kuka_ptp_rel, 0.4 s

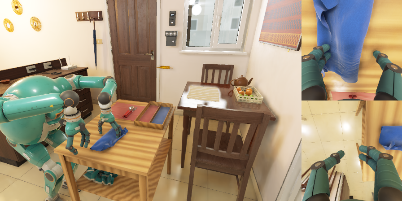R joints 131 77 -86 87 106 -94 -50, 576 -282 879, -1 0 -100, 1 100 0, 35, tips 0 -27 146, 12 25 146, -12 25 146. L joints 123 36 -77 80 -88 89 -110, 557 -15 777, 1 0 -100, -100 2 -1, 107, tips 0 63 146, 12 -61 147, -12 -61 147. Torso joints 294. Base. Camera 1064 -749 1356, -28 88 -39, 95 30 -1

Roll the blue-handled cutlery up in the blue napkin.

L: PTP_REL {A1 0.09, A2 -0.60, A3 -0.01, A4 -2.06, A5 -0.03, A6 0.07, A7 -1.45}
L: GRIP(107.9)
